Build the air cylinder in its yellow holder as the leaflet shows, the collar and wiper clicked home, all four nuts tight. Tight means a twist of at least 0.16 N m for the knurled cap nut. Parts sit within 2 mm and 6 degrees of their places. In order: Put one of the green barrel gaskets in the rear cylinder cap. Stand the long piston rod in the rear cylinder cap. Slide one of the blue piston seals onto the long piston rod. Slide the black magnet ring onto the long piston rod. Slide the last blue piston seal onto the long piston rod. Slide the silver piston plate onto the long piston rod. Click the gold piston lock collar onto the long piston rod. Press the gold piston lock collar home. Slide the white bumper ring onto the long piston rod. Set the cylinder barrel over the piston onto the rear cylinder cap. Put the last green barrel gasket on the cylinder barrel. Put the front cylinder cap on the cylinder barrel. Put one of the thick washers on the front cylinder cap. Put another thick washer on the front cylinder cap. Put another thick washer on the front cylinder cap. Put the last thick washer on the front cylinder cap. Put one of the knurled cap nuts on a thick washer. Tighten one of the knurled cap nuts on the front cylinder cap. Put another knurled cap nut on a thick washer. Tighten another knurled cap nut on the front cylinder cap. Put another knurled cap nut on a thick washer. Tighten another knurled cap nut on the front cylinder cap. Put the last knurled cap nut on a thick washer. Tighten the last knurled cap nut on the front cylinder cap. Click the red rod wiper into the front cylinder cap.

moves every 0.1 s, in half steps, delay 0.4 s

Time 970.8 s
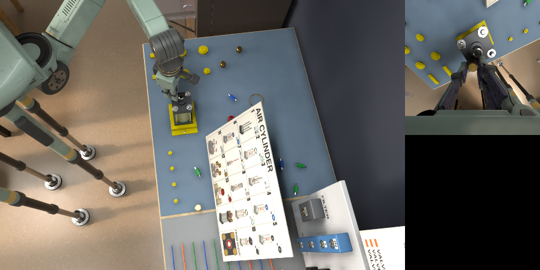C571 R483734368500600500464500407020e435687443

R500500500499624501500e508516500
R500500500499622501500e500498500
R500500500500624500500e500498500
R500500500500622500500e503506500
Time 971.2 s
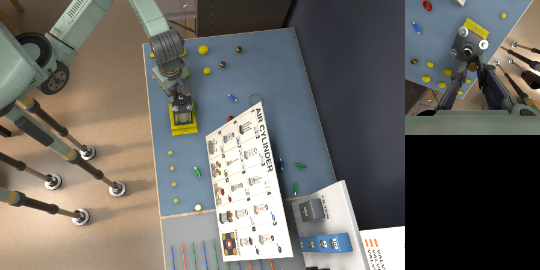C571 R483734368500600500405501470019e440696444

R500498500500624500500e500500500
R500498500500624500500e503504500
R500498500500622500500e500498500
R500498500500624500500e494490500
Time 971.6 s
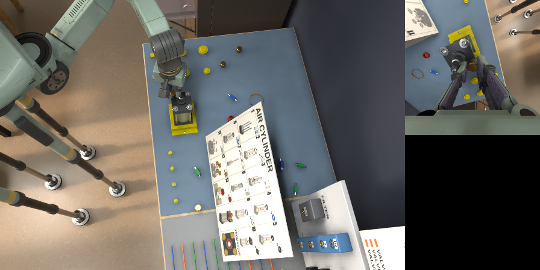C571 R483734368500600500417500555019e440697444

R500498500500622500500e499500501
R500498500500624497500e497498500
R500498500499622499500e503506500
R500498500500616500500
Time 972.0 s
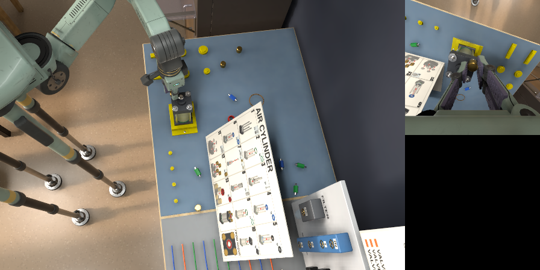C571 R483734368500600500490500600019e440696444

R500498500500576500500
R500498500500528500514
R500498500500506500505
hold
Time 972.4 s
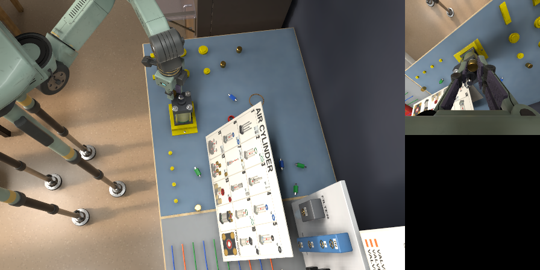C571 R483734368500600500567500574020e441699444

hold
R500500500500490500500
R500490500500450500500
R500478500500404500500
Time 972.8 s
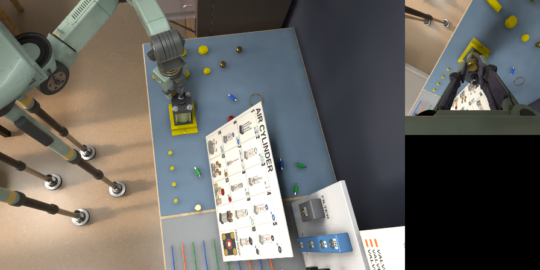C571 R483734368500600500571500570025e442700444

R500470500500380500500
R500472500500376500500
R500482500500376500500e475454494
R500494500500374500500e484474496
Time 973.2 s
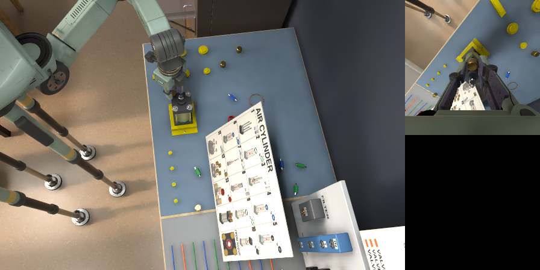C571 R483731368500600500533500594025e440695444

R500500500500374500500e494492500
R500500500500376500500e501502501
R500500500500376500500e501502501
R500500500500378500500e497496500
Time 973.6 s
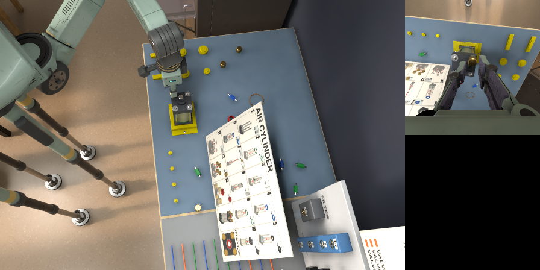C571 R483728368500600500447500585025e435685442

R500500500500374500500e499500501
R500502500500378500500e501504501
R500512500500378500500e496498501
R500524500500376500500e497502503
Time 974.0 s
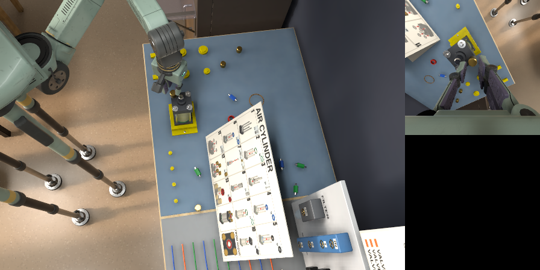C571 R483728368500600500401500511025e435685442

R500528500500374500500e500508506
R500526500500384500500e501510504
R500518500500424500500e499504504
R500508500500470500488
